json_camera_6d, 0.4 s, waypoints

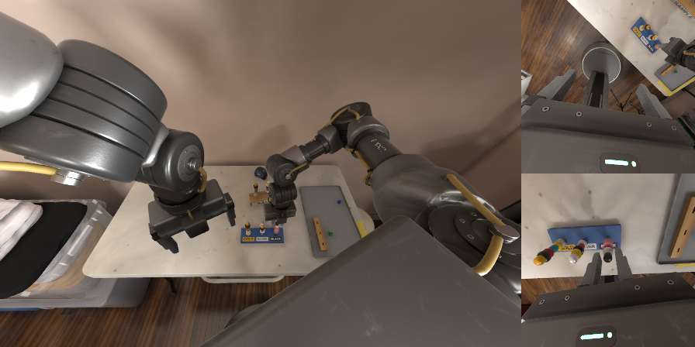R 67 198 708, 0 68 74, 98 -13 12, 25. L -117 122 366, 0 68 73, 88 -35 32, 110. Base. Camera 781, 0 -68 -73
{"right": {"position": [0.067, 0.198, 0.708], "rotation": [-0.180, -0.724, 0.666, 0.984, -0.131, 0.124], "gripper": 0.025}, "left": {"position": [-0.117, 0.122, 0.366], "rotation": [-0.473, -0.645, 0.600, 0.881, -0.346, 0.322], "gripper": 0.110}, "base": [0.000, 0.000, 0.000]}

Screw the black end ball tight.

{"right": {"position": [0.067, 0.199, 0.708], "rotation": [-0.884, -0.343, 0.317, 0.467, -0.646, 0.604], "gripper": 0.025}, "left": {"position": [-0.117, 0.122, 0.365], "rotation": [-0.473, -0.644, 0.601, 0.881, -0.346, 0.322], "gripper": 0.110}, "base": [0.000, 0.000, 0.000]}
